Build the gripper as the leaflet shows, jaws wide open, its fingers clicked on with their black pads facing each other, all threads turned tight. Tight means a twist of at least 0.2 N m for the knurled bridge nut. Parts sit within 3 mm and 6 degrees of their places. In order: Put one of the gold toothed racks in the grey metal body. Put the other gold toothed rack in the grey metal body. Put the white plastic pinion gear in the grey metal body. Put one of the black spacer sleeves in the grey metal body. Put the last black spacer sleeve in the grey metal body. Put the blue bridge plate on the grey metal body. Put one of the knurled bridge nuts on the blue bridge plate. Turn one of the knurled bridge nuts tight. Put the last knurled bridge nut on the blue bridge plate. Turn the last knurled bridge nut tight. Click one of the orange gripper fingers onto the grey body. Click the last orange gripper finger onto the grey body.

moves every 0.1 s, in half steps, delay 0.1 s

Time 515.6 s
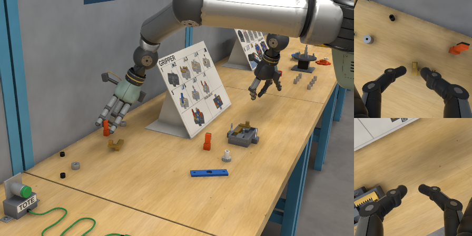C522 R582622626485594530580494559018t500481645i523603629m500517646r477602629e638517651 L454631559458591500514506599022t500521645i523397629m500481647r477397629e511531499

R544472589503532514500 L502508498
R532490560503522510500
R520504535502514504500
R507508514502506502500
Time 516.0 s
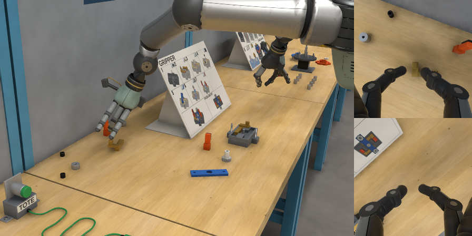C522 R589618642484592535590500543018t500481645i523603629m500517646r477602629e651517655 L454633559457590500514506599022t500521645i523397629m500481647r477397629e511532499

hold
hold
hold
hold
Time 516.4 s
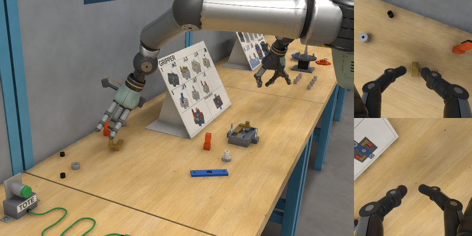C522 R590619644484592536592500540018t500481645i523603629m500517646r477602629e653518656 L454634559457591500514506599022t500521645i523397629m500481647r477397629e511532499

hold
hold
L500498498
hold
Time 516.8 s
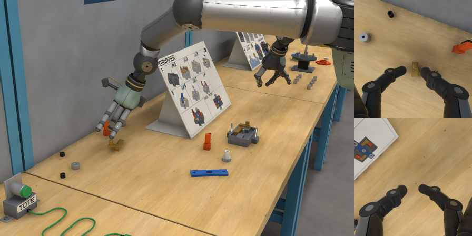C522 R590619644484592536592500540018t500481645i523603629m500517646r477602629e653518656 L454633559457590500514506599022t500521645i523397629m500481647r477397629e511532499

hold
hold
Rt500497500m500504500 L500506498
Rt500493500m500507500 L498518500500498502500
Rt500490500m500510500 L496532502
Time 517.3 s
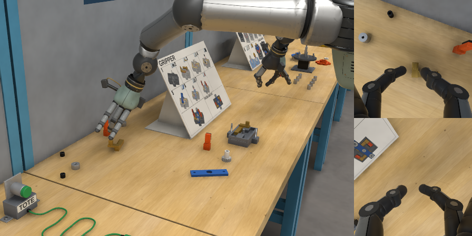C522 R590619644484592536592500540023t500479645i523603629m500520646r477602629e653518656 L453635559457590500513506599022t500521645i523397629m500481647r477397629e511533499

Rt500488500m500511500 L496538504500498502500
Rt500488500m500512500 L498538500
Rt500488500m500512500 L500532500502498500500
Rt500488500m500512500 L500524498
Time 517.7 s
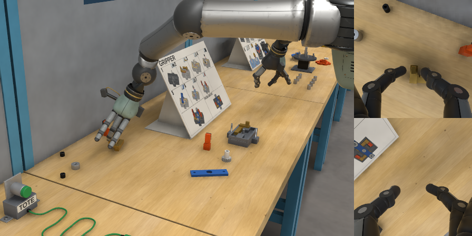C522 R590619644484592536592500540049t500466645i523603629m500533647r477602629e652518656 L452644560457590499512506599022t500521645i523397629m500481647r477397629e512539503

Rt500487500m500512500 L502516498
Rt500487500m500512500 L502506498
Rt500487500m500512500
Rt500490500m500509500 L502498498
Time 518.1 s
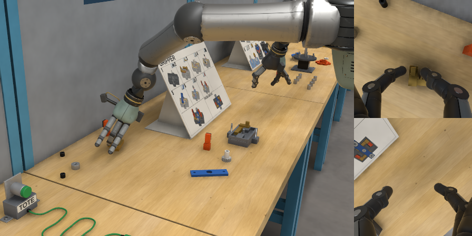C522 R590619644484592536592500540074t500454646i523603629m500545647r477602629e653518656 L452646559457590500512506599022t500521645i523397629m500481647r477397629e512541503

hold
hold
hold
Rm500501500 L502500498498498500500t500497500m500504500
L502502498498496500500t500495500m500505500
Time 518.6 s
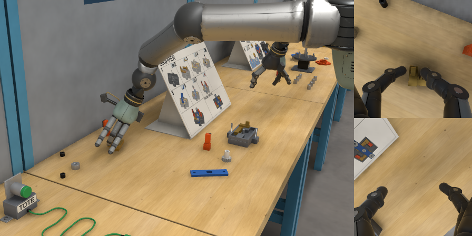C522 R590619644484592536592500540088t500446646i523603629m500552647r477602629e653518656 L452646559457590499511506599022t500521645i523397629m500481647r477397629e512541504

Lm500506500
Lt500495500m500506500
L504498498t500495500m500506500
Lt500495500m500506500
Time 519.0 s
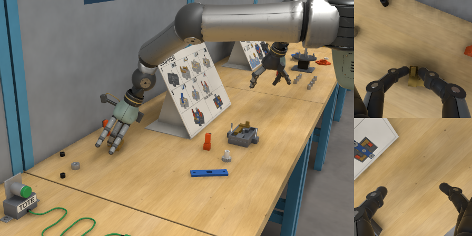C522 R590619644484592536592500540089t500446646i523603629m500553647r477602629e653518656 L452647559457590498510507599010t500516645i523397629m500488647r477397629e512541504

Lt500495500m500506500
Lt500499500m500502499
Lt500492496i500502502m500514493r500502502
Lt500483491i500506505m500527484r500506505
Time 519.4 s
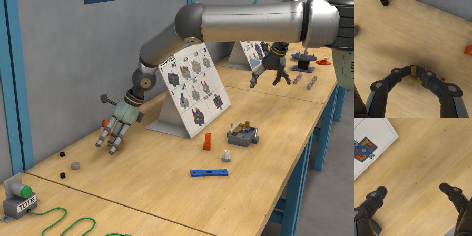C522 R590619644484592536592500540089t500446646i523603629m500553647r477602629e653518656 L452647559457590498510507599005t500513645i523397629m500491647r477397629e512541504

Lt500477487m500534477
Lt500478488i500506505m500533478r500506505
L502492498i500506505m500533478r500506505
L502484498i500507505r500506505
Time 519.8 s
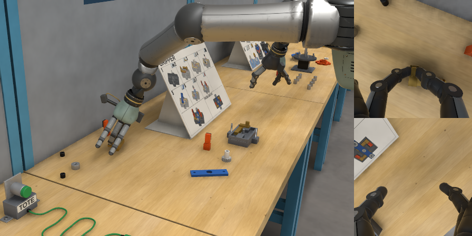C522 R590619644484592536592500540089t500446646i523603629m500553647r477602629e653518656 L452647559457590498510507599001t500511644i523404634m500492646r477404634e512541504

L502470498i500507505r500507505
L504454498i500507504
L518426501i500507504
L540408505500502502500i500506503r500502501
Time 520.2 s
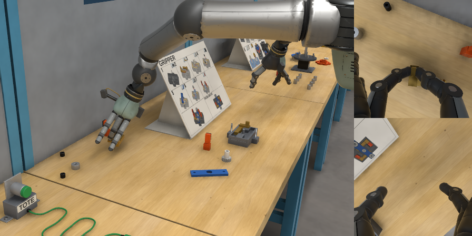C522 R590619644484592536592500540089t500446646i523603629m500553647r477602629e653518656 L453640559457590498510507599001t500511644i523412640m500492646r477411640e511535501

L577420511502506502500i500506503r500502501
L609448513502510502500i500506503r500503502
L623464516500510502500i500505503r500504502e502470496
L625470520500510500500e505472512
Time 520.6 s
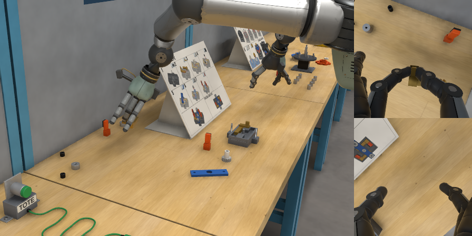C522 R590619644484592536592500540089t500446646i523603629m500553647r477602629e653518656 L467626561455589501514506599001t500511644i523418643m500492646r477413641e510527496

L627472522500510500500
L629472520502512502500i500501500r500502501e514466539
L629470518502512502500i500500499r500503501e521452551
L625472518500510502500e532444570
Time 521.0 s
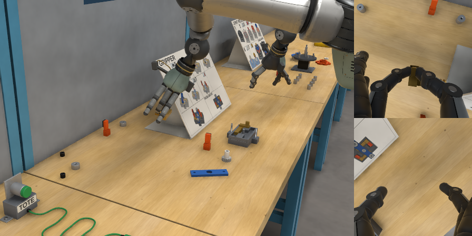C522 R590619644484592536592500540089t500446646i523603629m500553647r477602629e652518656 L494619566454588506522505597001t500511644i523422645m500492646r477417643e512520499

L627472520500510502500i500501500r500503501e545434585
L623470520500510502500r500503501e560426590
L623470518500510502500e570432591
L627470518502510502500e584434592
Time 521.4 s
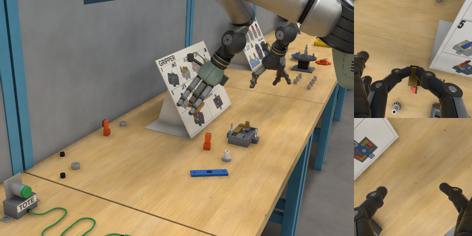C522 R590619644484592536592500540089t500446646i523603629m500553647r477602629e652518656 L521613570452587510530505595001t500511644i523422645m500492646r477421644e521506516

L625470518502510502500e597440588
L621474518500510502500e603448581
L609492515500508502500e592478574
L597514512500508502500
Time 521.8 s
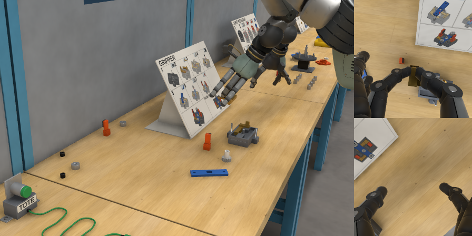C522 R590619644484592536592500540089t500446646i523603629m500553647r477602629e652518656 L548607574451586514537506593001t500511644i523423645m500492646r477422645e542492535

L564542506500506502500
L530560502
L508564501
L502566498
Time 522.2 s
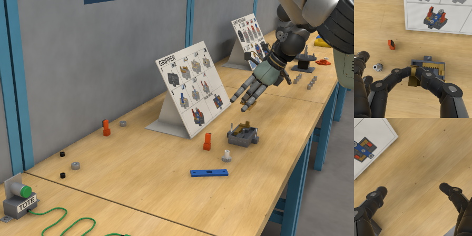C522 R590619644484592536592500540089t500446646i523603629m500553647r477602629e652518656 L562615576450585516540507591001t500511644i523423645m500492646r477422645e554498548

L500566496502502500500e492564524
L500562496
L500550496
L500534498
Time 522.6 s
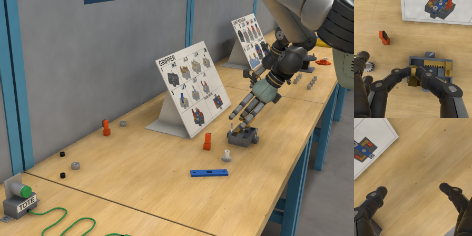C522 R590619644484592536592500540089t500446646i523603629m500553647r477602629e652518656 L562631576450585516541506591001t500511644i523423645m500492646r477422645e555513555

L500516498
L500504496
hold
hold
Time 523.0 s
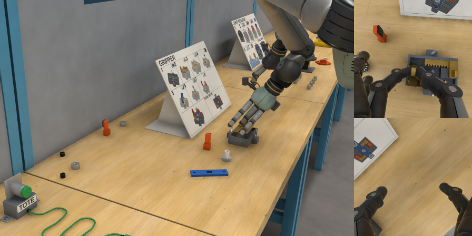C522 R590619644484592536592500540089t500446646i523603629m500553647r477602629e652518656 L562634576450585517541506591001t500511644i523423645m500492646r477422645e555515556

hold
hold
hold
L498500496
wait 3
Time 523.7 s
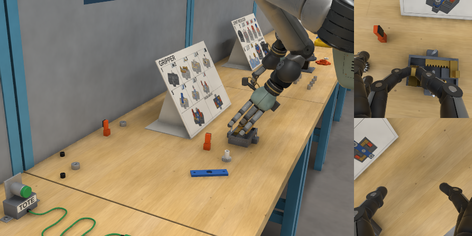C522 R590619644484592536592500540089t500446646i523603629m500553647r477602629e652518656 L562634576450585517541506591001t500511644i523423645m500492646r477422645e555515556

L504508496500498506500
L506518496499494512500
L506518496499496510500
L504510496
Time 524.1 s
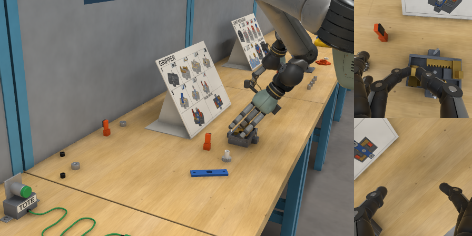C522 R590619644484592536592500540089t500446646i523603629m500553647r477602629e652518656 L563637575446583515538508592001t500511644i523423645m500492646r477422645e559518558

L500508496502500502500
L498508496500500500500
L496510498497500492500e463512484
L496510498493500484500e434516468
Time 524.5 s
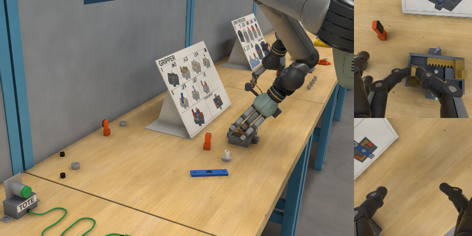C522 R590619644484592536592500540089t500446646i523603629m500553647r477602629e652518656 L563640575447583514538509592001t500511644i523423645m500492646r477422645e558522559

L494512498491500481500e436514466
L496512498493500486500
L500508498
L502504496
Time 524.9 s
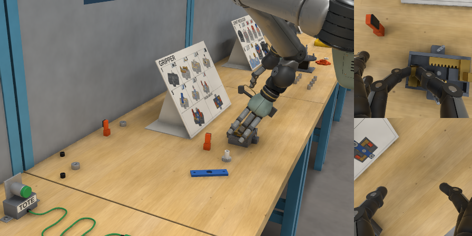C522 R589619644484592536592500540089t500446646i523603629m500553647r477602629e652518656 L562642576455589510539510592001t500511644i523423645m500492646r477422645e549523554

L502502494500502498500
L503502492
L503502492500502498500
L503502492500504500500
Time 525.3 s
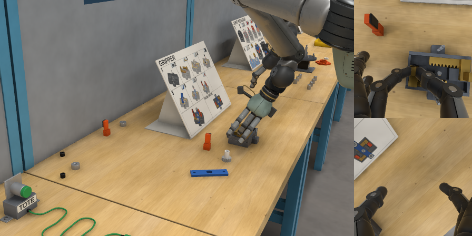C522 R590619644484592536592500540089t500446646i523603629m500553647r477602629e652518656 L562642575456589510540509591001t500511644i523423645m500492646r477422645e548523553

hold
hold
L504500494t500484492m500526485
Lt500494498m500510496
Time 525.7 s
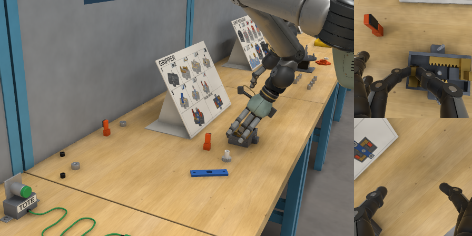C522 R590619644484592536592500540089t500446646i523603629m500553647r477602629e652518656 L562642575456589511541509591001t500511644i523423645m500492646r477422645e548523553

Lt500501500m500500501
Lm500499500
Lt500500499
Lt500500499m500500499
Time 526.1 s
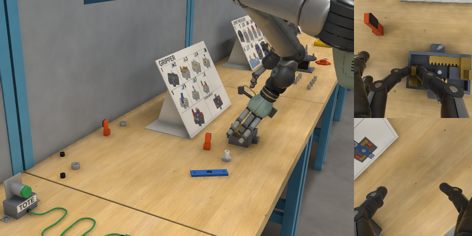C522 R590619644484592536592500540089t500446646i523603629m500553647r477602629e652518656 L562642575456589511541509591006t500514644i523423645m500490647r477422645e548523553

Lt500502499m500498499
L500496496t500506500i500492496m500493499r500492496
L500490496t500507501i500486493m500492500r500486492
L500480498i500482490m500494500r500486492
L500460498t500502501i500484490m500498501r500487492
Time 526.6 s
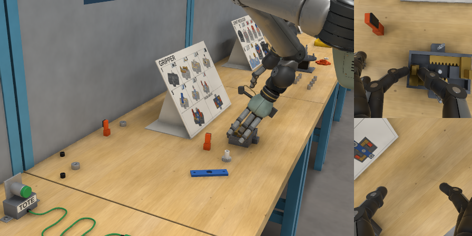C522 R590619644484592536592500540089t500446646i523603629m500553647r477602629e652518656 L562642575456589511541509591015t500518644i523416642m500485646r477416642e548523553

L499444492500504498500t500499500i500489491r500490493
L484444465492518494500r500491493
L466456436485534487500t500499500i500496496r500494495
L453478415483548483500i500498498
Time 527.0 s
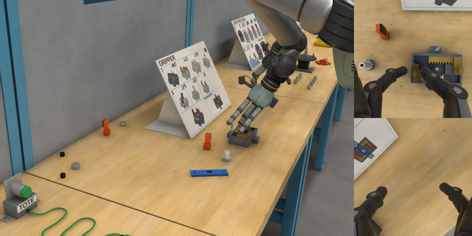C522 R590619644484592536592500540089t500446646i523603629m500553647r477602629e652518656 L561632572458590512547510588019t500519645i523402633m500483647r477402633e544514548

L448502405483554481500i500495495r500498498
L450514403485556481500
L456514409489554481500
L472518434493540486500e441526362
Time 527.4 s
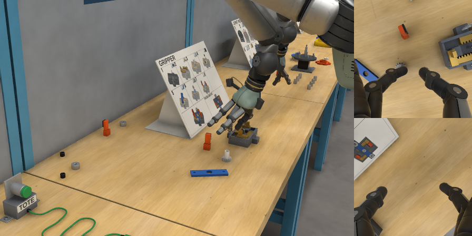C522 R590619644484592536592500540089t500446646i523603629m500553647r477602629e652518656 L549631551478596515581510558018t500519645i523402634m500483647r477398629e518509510

L486522465496522494500e465540418
L495516486e482532463
hold
L502498502500500500500
